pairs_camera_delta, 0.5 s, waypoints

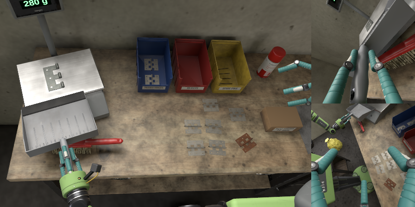R 350 -39 719, -86 24 45, -5 -92 39, 102. L -303 164 883, -40 -78 49, 75 3 66, 26. Camera 1039, 11 -50 -86

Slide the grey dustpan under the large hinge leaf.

R: position x=+0 y=+0 z=+0 | L: position x=-18 y=-82 z=+45 rotation rx=-0.4 ry=-0.1 rz=+0.0 grip=-26
